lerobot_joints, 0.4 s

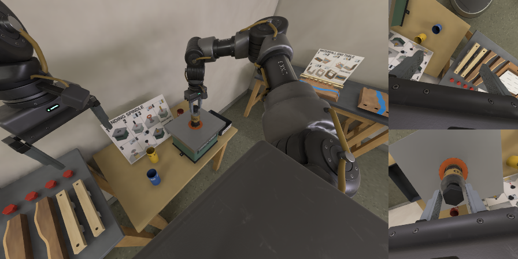R joints 112 48 -121 94 -74 13 135, 535 -415 325, 0 0 -100, 2 100 0, 46. L joints 151 2 -122 110 -40 48 -132, 404 29 543, 0 0 -100, -42 91 0, 110. Torso joints 809. Base. Camera 110 -51 783, 51 -42 -75, -64 -77 0
{"right_j1.pos": 112.0, "right_j2.pos": 48.0, "right_j3.pos": -121.4, "right_j4.pos": 93.8, "right_j5.pos": -74.4, "right_j6.pos": 13.4, "right_j7.pos": 134.8, "right_grip.pos": 42, "left_j1.pos": 151.3, "left_j2.pos": 2.0, "left_j3.pos": -121.7, "left_j4.pos": 110.1, "left_j5.pos": -39.7, "left_j6.pos": 48.4, "left_j7.pos": -132.3, "left_grip.pos": 100, "t1.pos": 809.4, "forward.pos": 0.0, "left.pos": 0.0, "turn_left.pos": 0.0}

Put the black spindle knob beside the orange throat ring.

{"right_j1.pos": 112.0, "right_j2.pos": 48.1, "right_j3.pos": -121.4, "right_j4.pos": 94.0, "right_j5.pos": -74.4, "right_j6.pos": 13.4, "right_j7.pos": 134.4, "right_grip.pos": 14, "left_j1.pos": 151.3, "left_j2.pos": 2.0, "left_j3.pos": -121.7, "left_j4.pos": 110.1, "left_j5.pos": -39.7, "left_j6.pos": 48.4, "left_j7.pos": -132.3, "left_grip.pos": 100, "t1.pos": 809.4, "forward.pos": -0.1, "left.pos": 0.0, "turn_left.pos": 0.0}
